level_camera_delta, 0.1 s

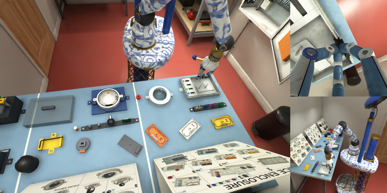R 384 640 595, 0 99 14, 75 -9 66, 0, tips 0 -8 146, 8 5 146, -6 2 145. Base. Camera 1542, 5 84 55, 100 -6 0

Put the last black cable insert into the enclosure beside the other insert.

R500506500500500500500t500510495i485491490m514493491 B500500500
